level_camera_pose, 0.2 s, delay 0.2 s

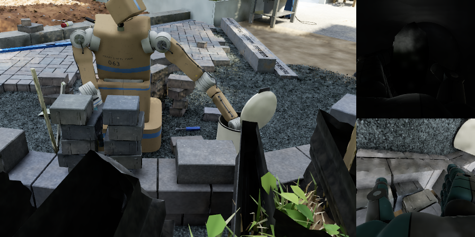R -283 860 1397, 53 84 -16, 84 -47 28, 156, tips 0 -96 181, 43 93 184, 14 93 184, -14 93 184, -43 93 184. L 416 1130 1630, 11 97 21, -3 22 -98, 62, tips 0 43 180, 43 -45 183, 14 -45 183, -14 -45 183, -43 -45 183. Camera 1218, 2 47 88, 100 -5 0
R429715599553584484584453528156t500500500i500500500m500500500r500500500l500500500 L604782658511597521497522402062t500500500i500500500m500500500r500500500l500500500

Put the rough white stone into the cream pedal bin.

L604782658511597522497522403094t500517500i500486500m500486500r500487500l500488500
